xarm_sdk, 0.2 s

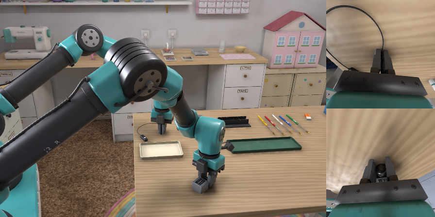R 689 -121 817, 0 0 -100, 40 -92 0, 25. L 692 273 812, 0 0 -100, 79 -61 0, 5. Camera 232 -782 1433, 37 84 -41, 92 -40 0
right.set_servo_cartesian([689.0, -121.1, 816.7, 179.9, -0.2, 23.6])
right.set_gripper_position(224)
left.set_servo_cartesian([691.9, 273.4, 812.0, 180.0, 0.0, 52.4])
left.set_gripper_position(49)

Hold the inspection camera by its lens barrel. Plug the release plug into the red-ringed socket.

right.set_servo_cartesian([689.1, -120.9, 816.7, 179.9, -0.1, 23.6])
right.set_gripper_position(0)
left.set_servo_cartesian([691.6, 273.5, 810.0, 179.9, 0.2, 52.3])
left.set_gripper_position(0)
